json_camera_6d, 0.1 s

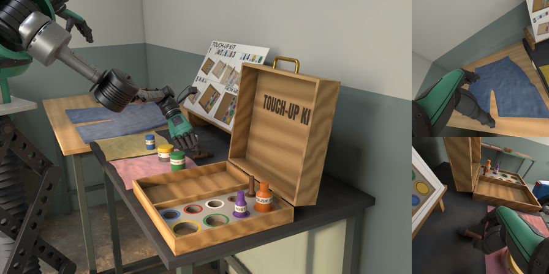R -31 42 1385, 42 83 36, 20 30 -93, 17, tips 15 24 124, 15 69 126, 6 44 74, -10 40 66, -21 39 60. L -533 -403 1683, 4 95 31, -67 25 -70, 96, tips 15 12 123, 21 -106 124, 4 -106 125, -13 -107 122, -28 -104 102. Base. Camera 509, -3 -95 -31
{"right": {"position": [-0.031, 0.042, 1.385], "rotation": [0.882, -0.469, 0.043, 0.204, 0.298, -0.932], "gripper": 0.017, "thumb": [0.015, 0.024, 0.124], "index": [0.015, 0.069, 0.126], "middle": [0.006, 0.044, 0.074], "ring": [-0.010, 0.040, 0.066], "little": [-0.021, 0.039, 0.060]}, "left": {"position": [-0.533, -0.403, 1.683], "rotation": [0.740, 0.186, -0.647, -0.672, 0.254, -0.696], "gripper": 0.096, "thumb": [0.015, 0.012, 0.123], "index": [0.021, -0.106, 0.124], "middle": [0.004, -0.106, 0.125], "ring": [-0.013, -0.107, 0.122], "little": [-0.028, -0.104, 0.102]}, "base": [0.000, 0.000, 0.000]}

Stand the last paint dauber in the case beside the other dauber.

{"right": {"position": [-0.031, 0.043, 1.385], "rotation": [0.881, -0.470, 0.045, 0.207, 0.298, -0.932], "gripper": 0.017, "thumb": [0.015, 0.024, 0.124], "index": [0.015, 0.069, 0.125], "middle": [0.006, 0.043, 0.074], "ring": [-0.010, 0.041, 0.066], "little": [-0.021, 0.039, 0.059]}, "left": {"position": [-0.533, -0.403, 1.682], "rotation": [0.740, 0.186, -0.647, -0.672, 0.254, -0.696], "gripper": 0.096, "thumb": [0.015, 0.012, 0.123], "index": [0.021, -0.106, 0.124], "middle": [0.004, -0.106, 0.125], "ring": [-0.013, -0.107, 0.122], "little": [-0.028, -0.104, 0.102]}, "base": [0.000, 0.000, 0.000]}
